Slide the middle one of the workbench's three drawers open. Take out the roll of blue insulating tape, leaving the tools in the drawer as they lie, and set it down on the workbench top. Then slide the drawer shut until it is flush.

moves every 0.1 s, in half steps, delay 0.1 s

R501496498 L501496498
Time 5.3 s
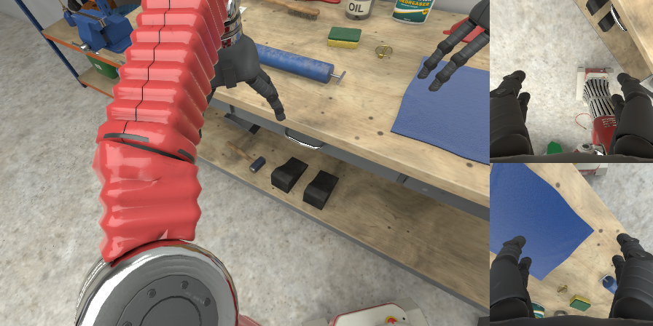C556 R594591355500600500402500480126t518426647i518574647m482574647r482426647e656551305 L487585331500600500598500520126t518574647i518426647m482426647r482574647e478553254

L504504501503498497500t500496500i500504500m500504500r500496500
L507518504508494490500t500493500i500507500m500507500r500493500e472524495
L510532508512490482500t500490500i500510500m500510500r500490500e453544494
R498498499 L514544513515486478500t500490500i500510500m500510500r500490500e443556488
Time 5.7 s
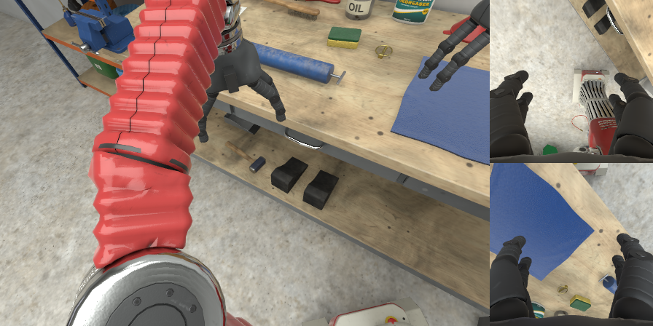C556 R594590355500600500402500480126t518426647i518574647m482574647r482426647e656552305 L488590333507600505597492524117t518567647i518433647m482433647r482567647e473558253

L518550514518484475500t500491500i500511500m500511500r500489500e442558482
L518552514518484473500t500493500i500511500m500511500r500489500e443564478
L518552514518484473500t500495500i500511500m500511500r500489500e450558474
L519554516520484472500t500495500i500511500m500511500r500489500e454554467
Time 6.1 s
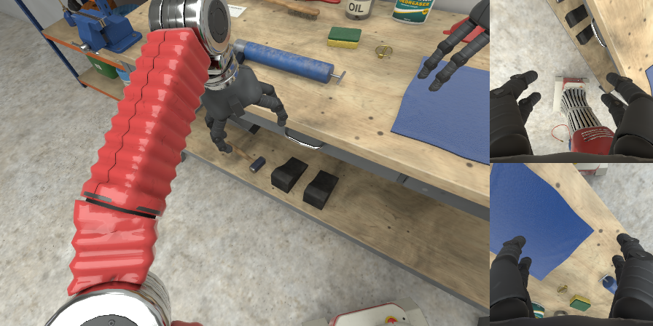C556 R594590355500600500402500480126t518426647i518574647m482574647r482426647e656551305 L493601337524595519590471533094t518556647i518447647m482447647r482553647e461571249

L520552513520484472500t500494500i500511500m500511500r500489500e460550465
L518554514520484472500t500493500i500511500m500511500r500489500e462552466
L519554516518484473500t500492500i500511500m500511500r500488500
L521554515520484472500t500491500i500512500m500512500r500488500
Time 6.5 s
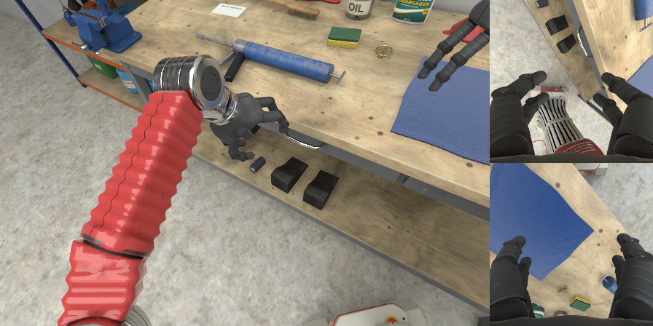C556 R594590355500600500402500480126t518426647i518574647m482574647r482426647e656551305 L497613341539585535577449537072t518548647i518460647m482460647r482540647e453581243

L520554513520484472500t500491500i500512500m500512500r500488500
L518554514518484475500t500491500i500510500m500510500r500495500
L518554514518484475500t500491500i500505500m500505500r500495500
L521554515520484472500t500490500i500504500m500504500r500496500
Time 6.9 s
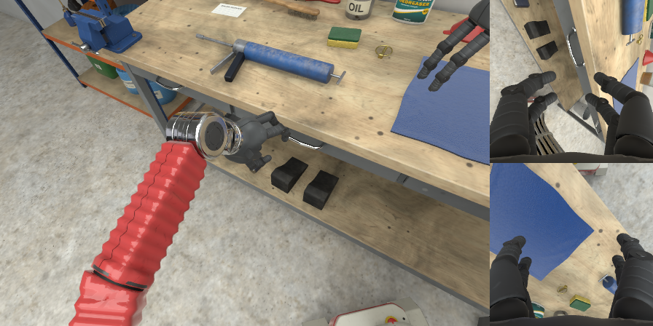C556 R594591355500600500402500480126t518426647i518574647m482574647r482426647e656551305 L502625345549571551561430538049t518537647i518472647m482472647r482530647e448592237

L521554515520482472500t500490500
L521552515518484475500t500492498i500514496m500514496r500486496e489536480
L521554515520484472500t500499500i500501500m500501500r500499500e493532487
L521554515520484472500t500498500i500501500m500501500r500499500
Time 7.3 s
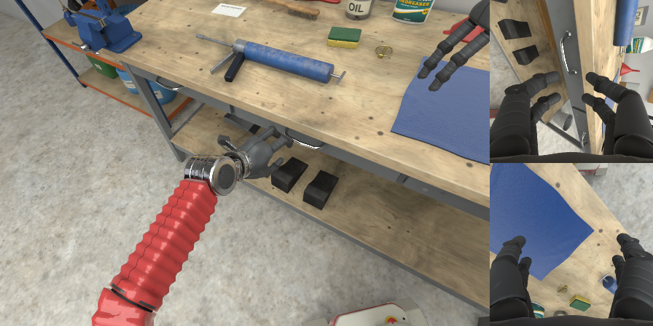C556 R594590355500600500402500480126t518426647i518574647m482574647r482426647e656551305 L506636349555552566541415533031t518527646i518480645m482480645r482521645e446600233

L521558515520482472500t500500501i500494502m500494502r500505502
L521554515518484475500t500499500
L518544512517486477500i500497500m500497500
L515534509512490482500r500501500
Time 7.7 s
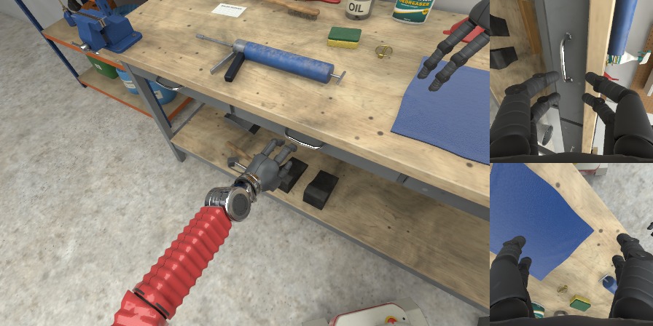C556 R594591355500600500402500480126t518426647i518574647m482574647r482426647e656551305 L511648352554532577520405525036t518527647i518474647m482474647r482525647e445609234

L507518504508494492500
L502504501503496497500
hold
hold
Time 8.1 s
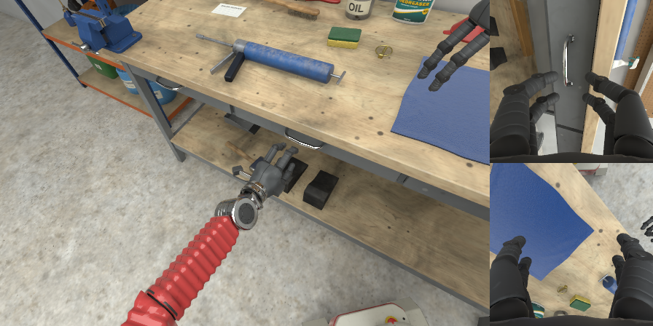C556 R594590355500600500402500480126t518426647i518574647m482574647r482426647e656551305 L511650353553527580515404523037t518527647i518474646m482474646r482526647e445613235

hold
hold
hold
L501494498
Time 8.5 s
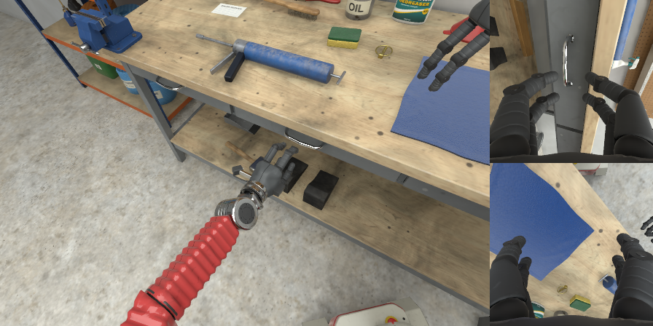C556 R594591355500600500402500480126t518426647i518574647m482574647r482426647e656551305 L511650353553528580515404523037t518527647i518474646m482474646r482526647e445613235

hold
L501494498
hold
hold
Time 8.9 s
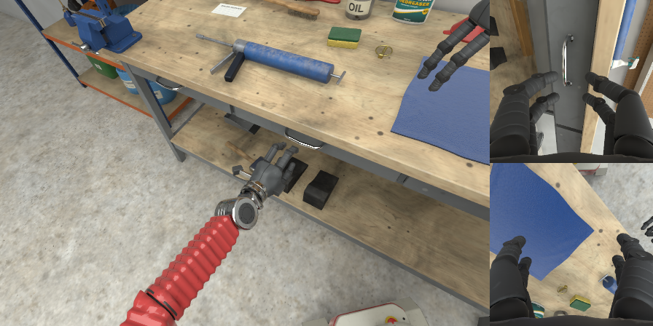C556 R594591355500600500402500480126t518426647i518574647m482574647r482426647e656551305 L511650353553528580515404523037t518527647i518474646m482474646r482526647e445612235

L509506510505500497500t500498500i500502500m500502500r500497500
L519516524509500496500t500495500i500505500m500505500r500494500
L520524530509500494500r500495500
L523522531511500493500t500499500i500501500m500501500r500498500
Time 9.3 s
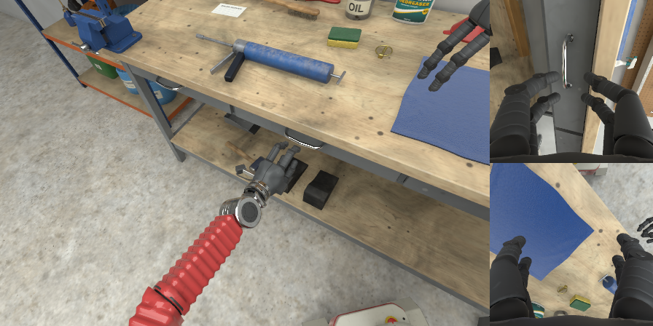C556 R594591355500600500402500480126t518426647i518574647m482574647r482426647e656551305 L515654359554521581512402518029t518522647i518478646m482478646r482521647e446621239

L523524531511498493500t500495498i500508498m500508498r500491497
L524522537511498493500t500498500i500502500m500502500r500499500
L528522542511498493500t500496499i500506498m500506498r500494498
L530520542509498494500t500501501i500498501m500498501r500504501
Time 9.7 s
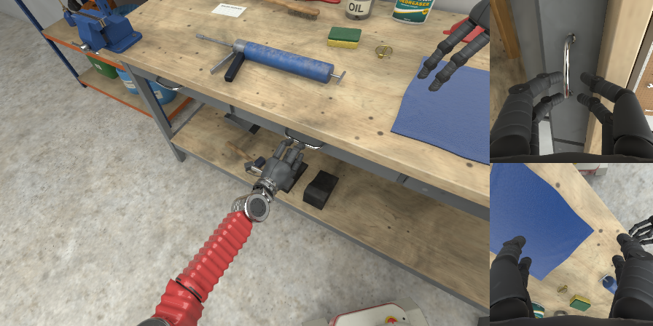C556 R594591355500600500402500480126t518426647i518574647m482574647r482426647e656551305 L520658366554513583507401511022t518520646i518481646m482481646r482517646e451638245

L529512540r500503501
L523504533504500499500
L516500523
L507500511
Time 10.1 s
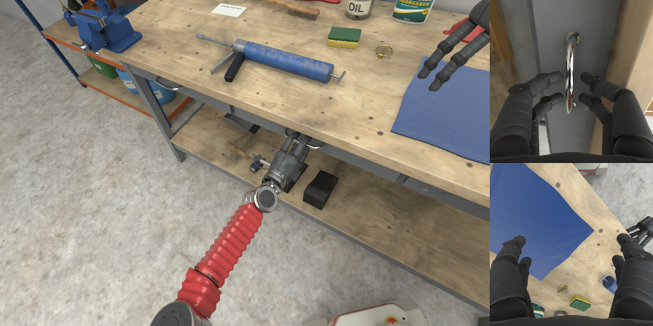C556 R594591355500600500402500480126t518426647i518574647m482574647r482426647e656551305 L525661374554510583506401508025t518520646i518480646m482480646r482520647e456644251

L503496503
hold
Li500501500m500501500r500499500
Lt500496500i500504500m500504500r500495500
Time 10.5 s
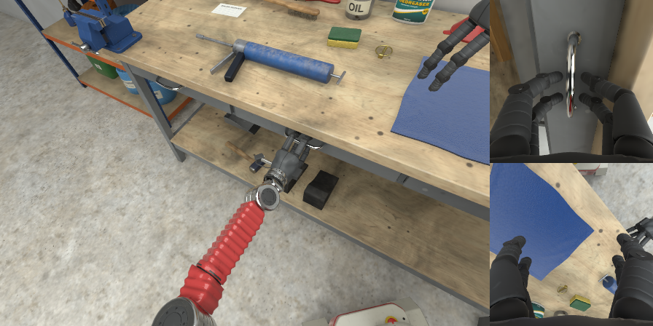C556 R594591355500600500402500480126t518426647i518574647m482574647r482426647e656551305 L525661374554510583506401508025t518520646i518480647m482480646r482520647e456644252

Lt500495500i500505500m500505500
Lt500495500i500505500m500505500r500495500
Lt500495500i500505500m500505500r500494500
Lt500495500i500505500m500505500r500495500
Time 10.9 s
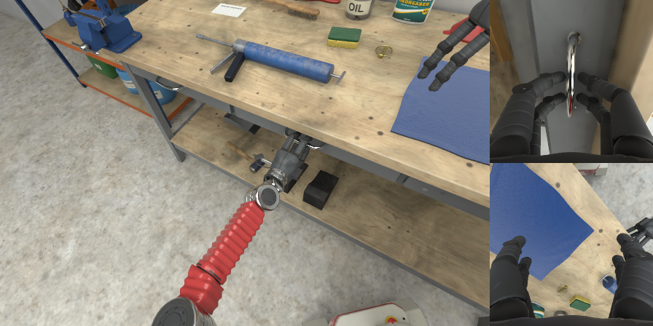C556 R594591355500600500402500480126t518426647i518574647m482574647r482426647e656551305 L525661374554510583506401508013t518515647i518485647m482485647r482514647e456644252

Lt500495500i500505500m500505500r500494500
Lt500495500i500505500m500505500r500494500
Lt500495500i500505500m500505500r500494500
Lt500495500i500505500m500505500r500495500
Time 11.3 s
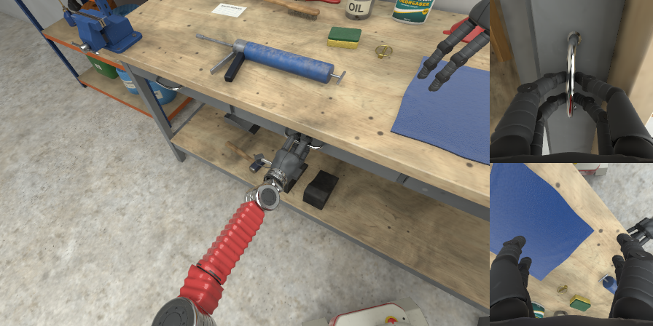C556 R594591355500600500402500480126t518426647i518574647m482574647r482426647e656551305 L525661374554510583506401508001t518508647i518491647m482491647r482507647e456644252

Lt500497500r500498499
L498496494t500491496i500514494m500514494r500485493
L495496489t500480489i500528483m500529483r500470482
L489496480t500479488i500530481m500530481r500469481
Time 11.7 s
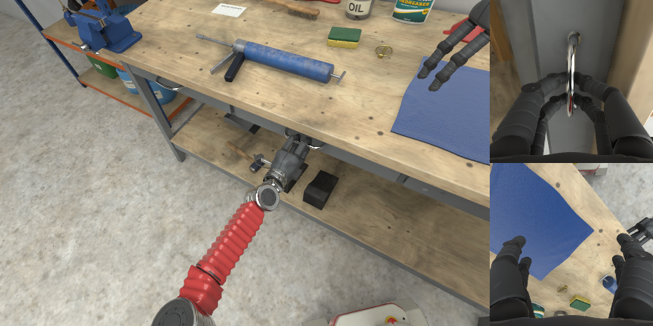C556 R594591355500600500402500480126t518426647i518574647m482574647r482426647e656551305 L525661374554510583506401508000t518504646i518495646m482496646r482502645e456644251

L481496468t500472480i500539469m500538470r500463470
L468496450t500474482i500537471r500463470
L458496434t500474482
L450498420
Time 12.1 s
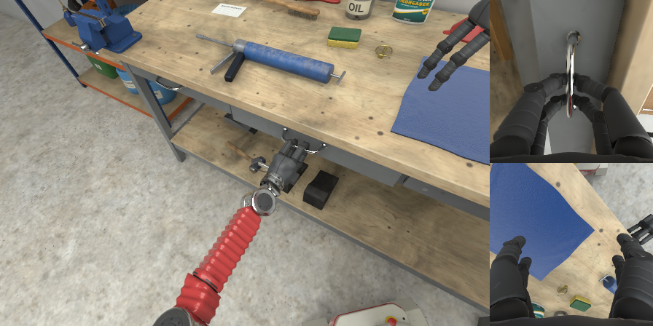C556 R594591355500600500402500480126t518426647i518574647m482574647r482426647e656551305 L521660367555510583506401508000t519501644i518498645m482495646r482501645e453646244

L447498417m500539469
L447498417e483502403
L450498420500498500500m500540469e486498408
L454498425r500462470
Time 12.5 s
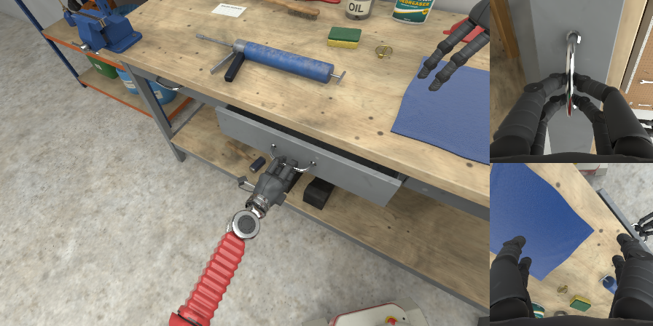C556 R594591355500600500402500480126t518426647i518574647m482574647r482426647e656551305 L511660352554510583506401508000t519502644i518497646m482494646r482502645e450647226

L457500429
L459500430
L460500432
L460500434
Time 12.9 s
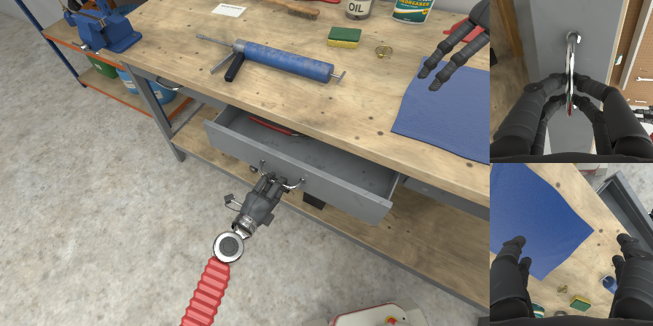C556 R594591355500600500402500480126t518426647i518574647m482574647r482426647e656551305 L502660339554510583506401508000t519502644i518497645m482493647r482502645e450647210

L460500432
L460500432e521512422
L458500426e535530419
L451500416e549540409
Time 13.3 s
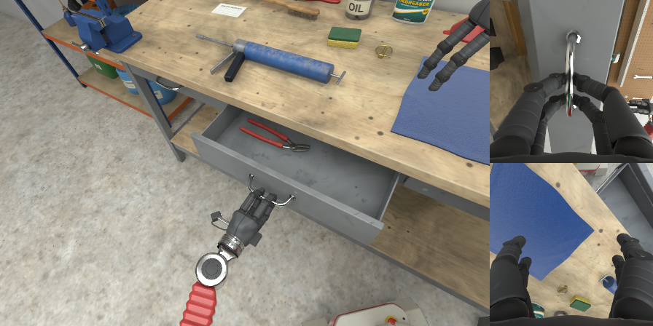C556 R594591355500600500402500480126t518426647i518574647m482574647r482426647e656551305 L494660327554510583506401508000t519502644i518497646m482493647r482502645e454649196

L442500404i500537470e553534403
L438500396
L437500394
L440502398
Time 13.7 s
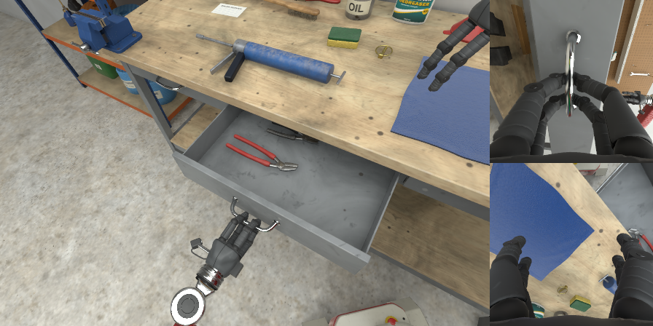C556 R594591355500600500402500480126t518426647i518574647m482574647r482426647e656552305 L482660308554510583506401508000t519502644i518497646m482493647r482502645e464655178

L440502396
L440502396
L441502402
L458500424
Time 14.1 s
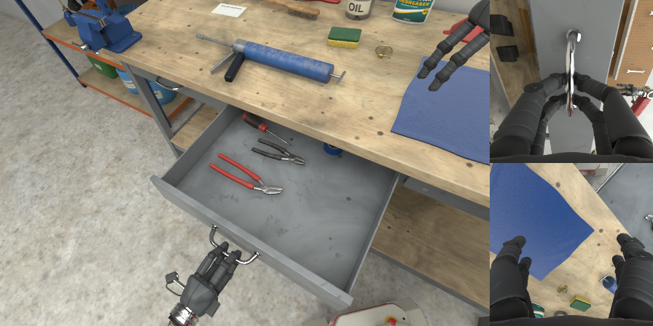C556 R594591355500600500402500480126t518426647i518574647m482574647r482426647e656552305 L470661289554510583506401508000t520502645i518497645m482493647r482502645e474656166

L472500449t499484491i500525484m500530482r500475484e520494474
L487500472t499498500i500505498m500508497r500496498
L494500485t499505501i500495501m500499500r500505501
Lt499508500i500492500m500495499r500508500
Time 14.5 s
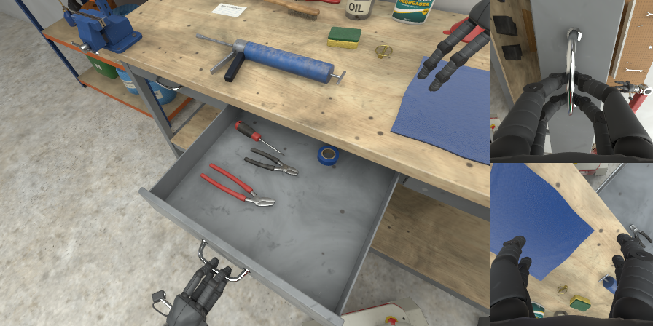C556 R594591355500600500402500480126t518426647i518574647m482574647r482426647e656552305 L467661284554510583506401508000t519506647i518494647m482495646r482504646e476656163

Lt499510500i500491500m500488500r500513500
Lt500509500i500491500m500487500r500514500
Lt500505500m500492500r500510500
Lm500498500r500503500
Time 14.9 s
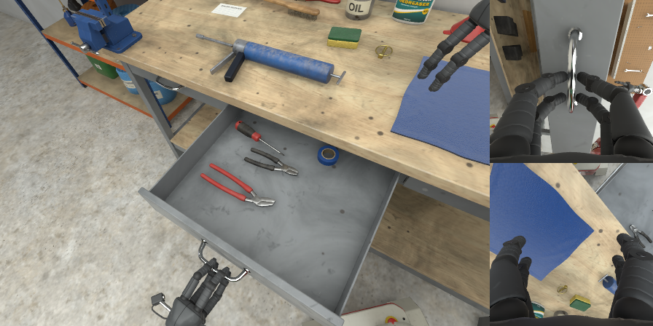C556 R594591355500600500402500480126t518426647i518574647m482574647r482426647e656552305 L467661283554510584506401509016t519516646i518485647m482482647r482518646e476656163

Lr500498500
Lm500502500
hold
hold
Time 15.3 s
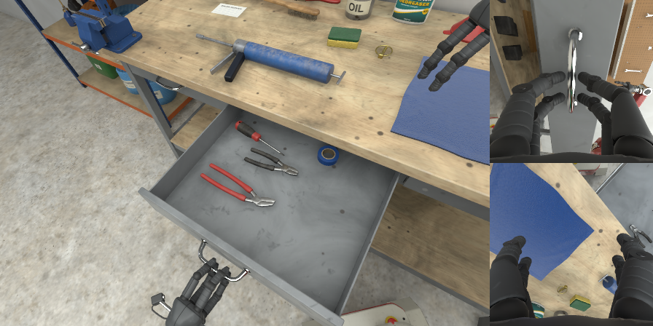C556 R594591355500600500402500480126t518426647i518574647m482574647r482426647e656552305 L467661283554510584506401509017t519516646i518483647m482483646r482517646e476656163

L489498480t500503500i500497500m500497500r500503500
L476494463i500498500m500498500r500502500
L466482449503502503500t500505500i500495500m500495500r500505500
L469462452508506508500t500507500i500492500m500493500r500508500
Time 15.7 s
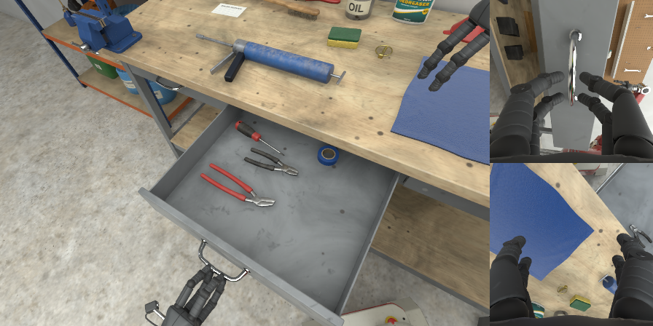C556 R594590355500600500402500480126t518426647i518574647m482574647r482426647e656552305 L462659276554510584507401508023t519520646i518481647m482481647r482519646e478655161

L490434484514512515500t500510500i500490500m500490500r500510500
L513408519518518522500t500511500i500489500m500488500r500511500
L527398539519520524500t500511500i500488500m500488500r500512500e452482537
L532396545521520525500t500511500i500488500m500488500r500512500e447476543
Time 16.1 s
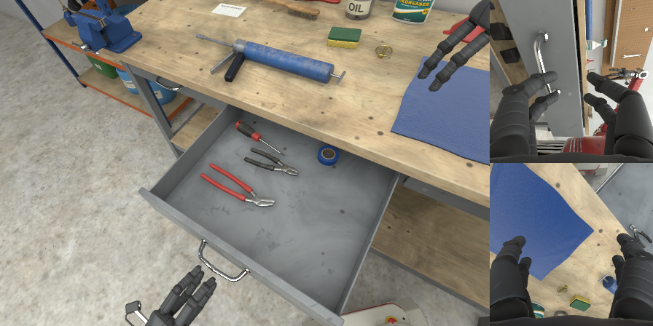C556 R594591355500600500402500480126t518426647i518574647m482574647r482426647e656551305 L463643278562509578521402495048t519532646i518469647m482468647r482531646e472653165

L540404551521520525500t500511500i500488500m500488500r500512500
L551420561519520524500t500511500i500488500m500488500r500512500
L561442569514518523500
L572460576510518524500
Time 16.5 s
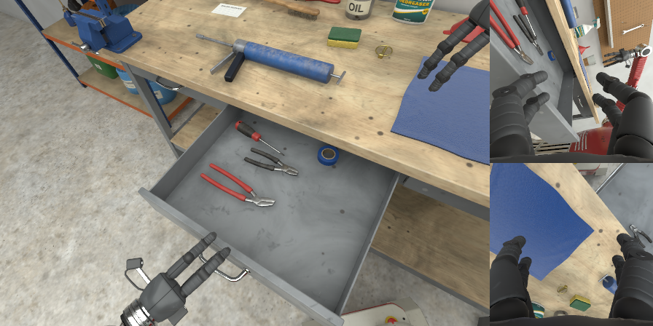C556 R594591355500600500402500480126t518426647i518574647m482574647r482426647e656551305 L476625292572512568538410476076t519546646i518454647m482454647r482546647e460646177

L574478578508516523500e446442564
L579488581506516521500e447430567
L576498579506512521500e455426565
L579504581508510525500
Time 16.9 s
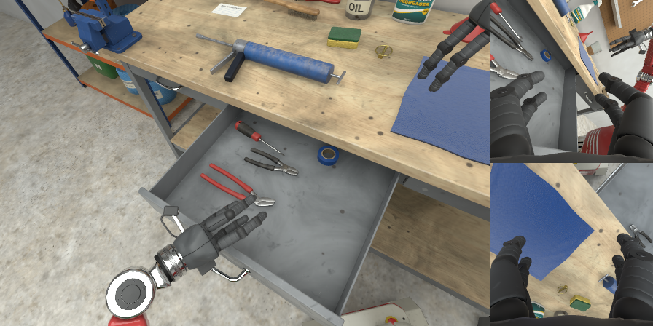C556 R594591355500600500402500480126t518426647i518574647m482574647r482426647e656552305 L491623307576521561548418469077t519547646i518453647m482453647r482547646e449632192

L581514580511508526500
L576522577513504528500
L571532573518500530500
L567540565523498531500
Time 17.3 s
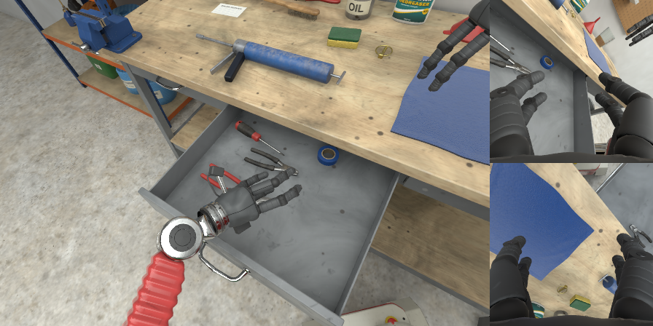C556 R594591355500600500402500480126t518426647i518574647m482574647r482426647e656551305 L508628324574531560562433458077t519547646i518453647m482453647r482547646e444611209

L561548559523496531500
L556554556525492531500e503456574
L551556553527490530500e508468579
L552554548526492528500
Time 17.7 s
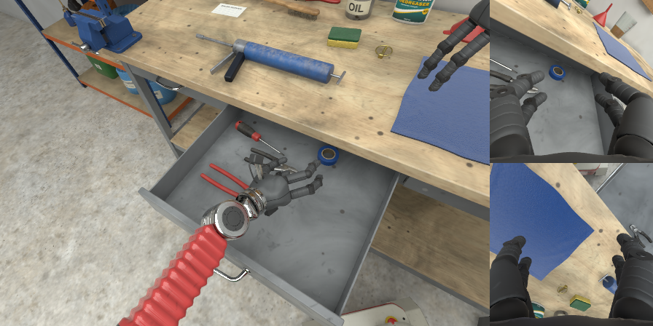C556 R594591355500600500402500480126t518426647i518574647m482574647r482426647e656551305 L520640337564535569576457451077t519547646i518453647m482453647r482547646e445600226

L552552548526492528500
L552554548526492528500e549428624
L550554549527490530500e566426636
L548548548524492529500e568454625
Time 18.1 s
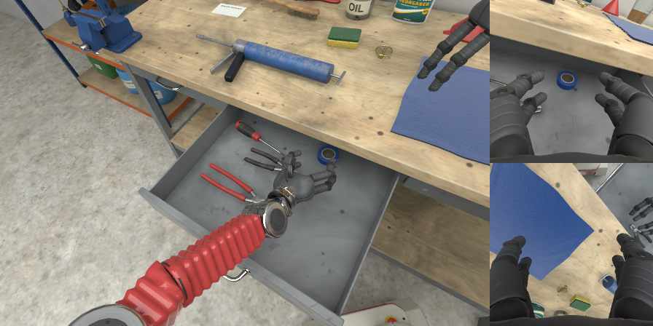C556 R594591355500600500402500480126t518426647i518574647m482574647r482426647e656552305 L531652348552533579585484450077t519547646i518453647m482453647r482547646e454586251

L536540536519492524500e559484600
L527528524512494515500
L513512511506498509500
L505502503
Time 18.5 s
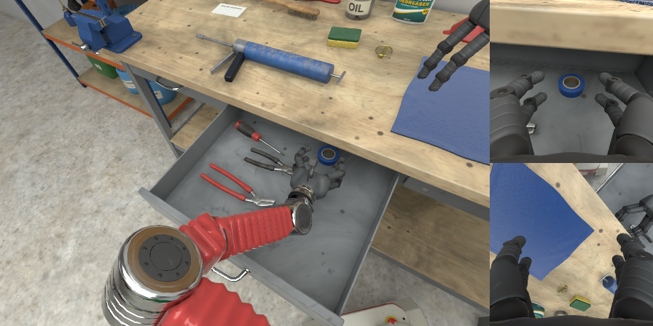C556 R594591355500600500402500480126t518426647i518574647m482574647r482426647e656551305 L537658354545531583588500452077t519547646i518453647m482453647r482547646e464584266

hold
hold
L507504511
L512512524498504501500
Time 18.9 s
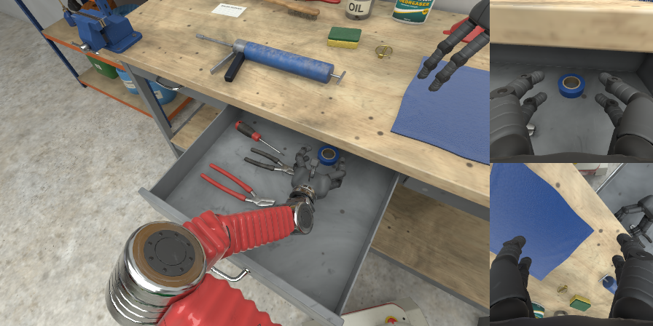C556 R594590355500600500402500480126t518426647i518574647m482574647r482426647e656551305 L537659355545531584588500452077t519547646i518453647m482453647r482547646e464584267

L520520536496506501500
L523522540496506501500
L523520540
L522516536499502502500
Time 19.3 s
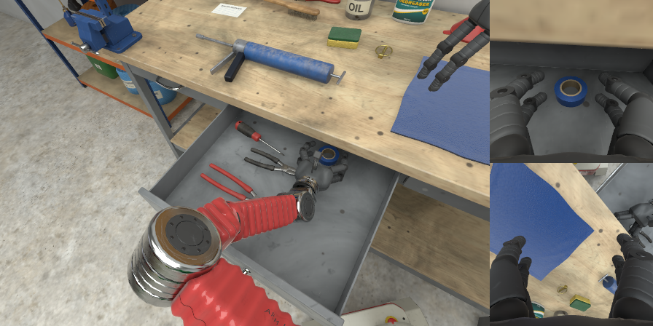C556 R594591355500600500402500480126t518426647i518574647m482574647r482426647e656551305 L542664363548533581586500449077t519547646i518453647m482453647r482547646e469588275

L517510525
L510502516500502500500
L504500507
hold
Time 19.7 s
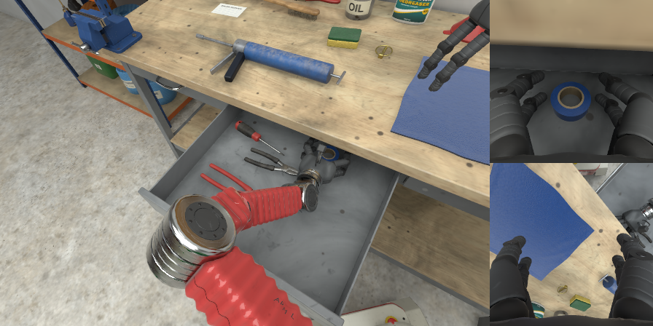C556 R594591355500600500402500480126t518426647i518574647m482574647r482426647e656551305 L544666368549534580585500448077t519547646i518453647m482453647r482547646e472590278

hold
Lt500498500i500501500m500502500r500498500
Lt500494500i500505500m500505500r500495500
Lt500491500i500508500m500509500r500491500
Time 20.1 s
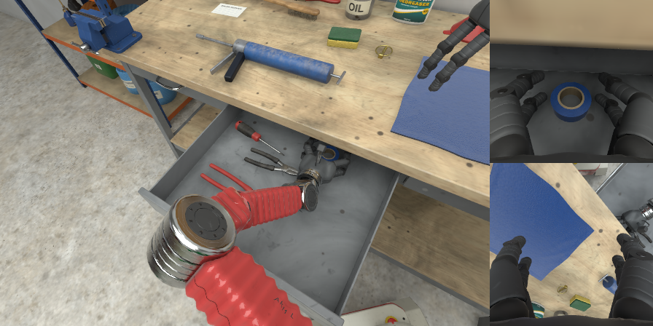C556 R594591355500600500402500480126t518426647i518574647m482574647r482426647e656551305 L544666367549534580585500448074t519544646i518454647m482455647r482545646e472590278

Lt500489500i500511500m500511500r500489500
Lt500495500i500505500m500505500r500495500
Lt500496500i500505500m500505500r500495500
hold
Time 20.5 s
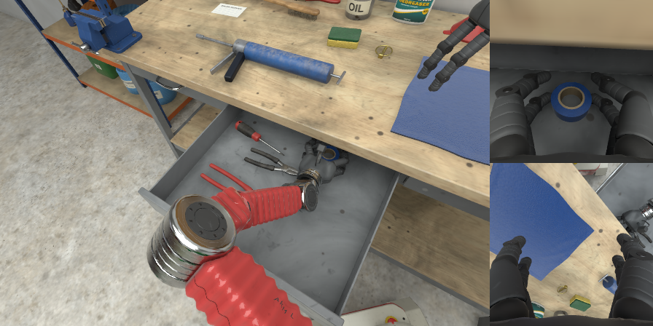C556 R594591355500600500402500480126t518426647i518574647m482574647r482426647e656551305 L544666367549534580585500448056t519535646i518463647m482463647r482537647e472590278

Lt500493499i500511498m500512498r500488498
Lt500487497i500519495m500521495r500479495
Lt500487497i500520495m500523495r500477495
L499496496t500505501i500494501m500503500r500498500
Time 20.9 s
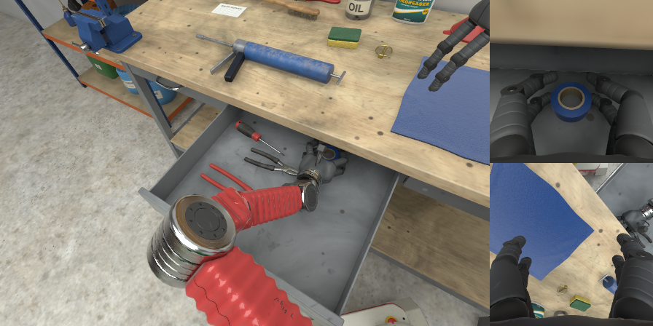C556 R594591355500600500402500480126t518426647i518574647m482574647r482426647e656551305 L544666367549534580585500448027t519523644i518480643m482464646r482535646e472590278

L495490489r500497501
L486480479i500486503m500504500
L472470456
L458464433m500505500r500494500
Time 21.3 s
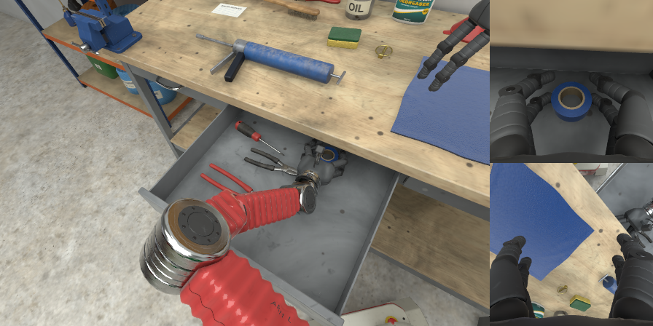C556 R594591355500600500402500480126t518426647i518574647m482574647r482426647e656551305 L540662361549534580585500448050t519533646i518467646m482464647r482537647e468587273

L451460422m500506499r500494499
L453452423500502500500r500493499
L469432438500508500500m500507500
L487412458500516500500m500508500r500493499
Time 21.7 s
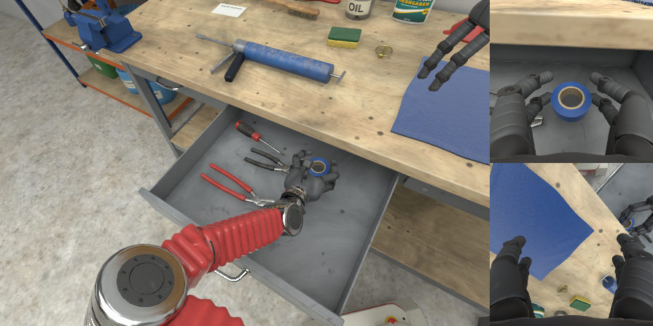C556 R594591355500600500402500480126t518426647i518574647m482574647r482426647e656551305 L532653348551534579584500446050t519533646i518467646m482464647r482536647e457582254

L500398477500520500500r500492498
L507394488500520500500m500509498
L510396491500520500500m500509498r500491498
L510398491500520500500m500510498
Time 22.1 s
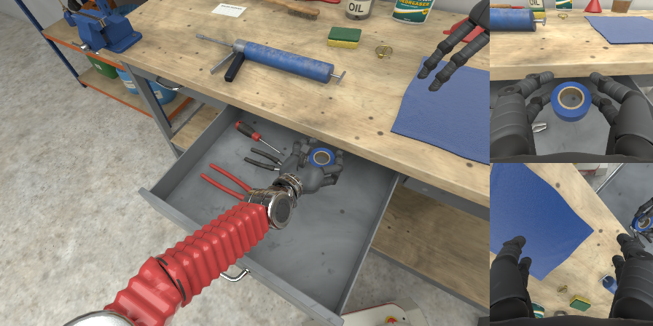C556 R594591355500600500402500480126t518426647i518574647m482574647r482426647e656551305 L533629344563534570574500433050t519533646i518467646m482464647r482536647e451583239

L506414492502516499500
L507442494500512500500m500510498r500490498
L505468497m500511498r500490498
Lr500489499
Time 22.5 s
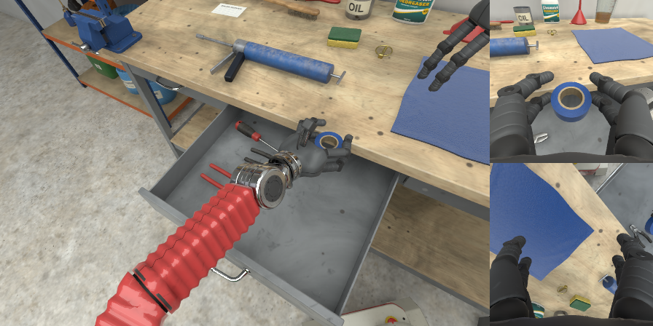C556 R594591355500600500402500480126t518426647i518574647m482574647r482426647e656551305 L534619343568535565569500428050t519533646i518467646m482464647r482536646e449588237

Lm500512498
Lr500488499
L503498503m500513498
L518500520r500487498
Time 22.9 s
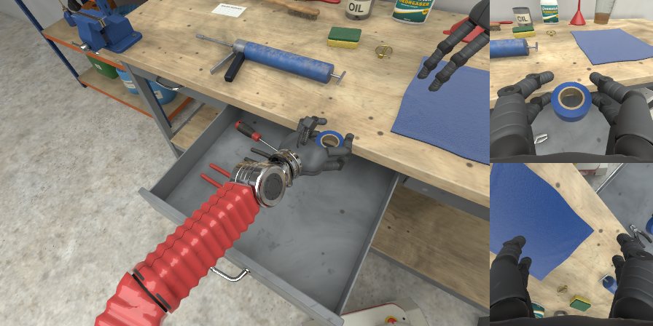C556 R594591355500600500402500480126t518426647i518574647m482574647r482426647e656551305 L535619343568534565569500428050t519533646i518467646m482464647r482536647e449588237

L533502541
L549504562m500514498
L559506576r500486498
L565508582502500499500
